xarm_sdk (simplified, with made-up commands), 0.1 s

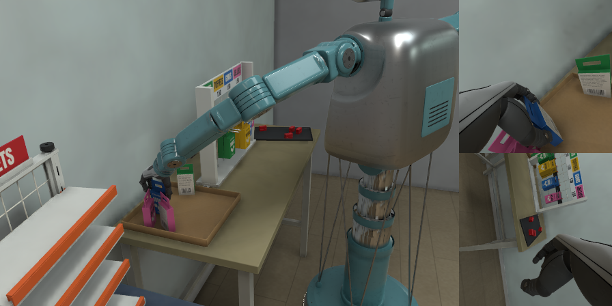R 358 -438 152, 44 -28 -85, 59 80 4, 24, tips 15 20 124, 15 74 126, 6 43 74. L 373 665 91, 12 -14 -98, -94 -33 -7, 54, tips 15 -12 125, 24 -81 125, 6 -81 126. Base. Camera -626 1159 703, 72 -57 -40, -63 -78 -4
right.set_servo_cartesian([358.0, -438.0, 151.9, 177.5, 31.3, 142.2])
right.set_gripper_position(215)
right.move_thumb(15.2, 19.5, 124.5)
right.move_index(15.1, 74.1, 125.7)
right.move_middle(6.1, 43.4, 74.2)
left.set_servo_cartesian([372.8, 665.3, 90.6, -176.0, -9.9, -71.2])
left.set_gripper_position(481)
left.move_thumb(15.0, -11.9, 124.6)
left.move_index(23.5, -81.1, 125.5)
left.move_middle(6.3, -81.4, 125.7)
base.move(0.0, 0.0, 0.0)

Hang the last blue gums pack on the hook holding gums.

right.set_servo_cartesian([357.9, -438.3, 151.8, 177.5, 31.3, 142.2])
right.move_thumb(15.7, 19.1, 124.4)
right.move_index(15.1, 74.2, 125.6)
right.move_middle(6.0, 43.3, 74.2)
left.set_servo_cartesian([374.1, 658.9, 128.9, -176.8, -10.1, -75.1])
left.set_gripper_position(351)
left.move_thumb(15.2, -16.6, 124.4)
left.move_index(23.2, -78.3, 125.4)
left.move_middle(6.2, -80.0, 125.2)
